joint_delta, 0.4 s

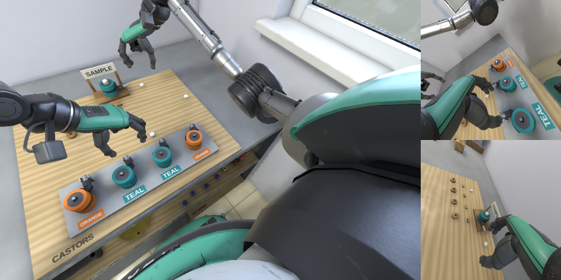R joints 64 21 -26 64 58 -82 -35, 660 -171 155, 1 0 -100, 64 77 1, 60, tips 15 9 125, 24 84 126, 6 84 125, -10 40 66, -21 39 59. L joints 54 32 -53 114 71 -77 -16, 402 -20 125, -3 0 -100, -14 99 0, 61, tips 15 -9 125, 24 -84 126, 7 -85 126, -10 -41 62, -22 -40 56. Torso joints 239. Base. Camera 117 -45 497, 41 -36 -84, -57 -82 8

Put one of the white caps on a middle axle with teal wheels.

R500500500500500500500501t500500500i500500500m500500500r500500500l501500500 L501496499496496503499499t500500500i499497500m499502499r500500503l500500502 B500500500
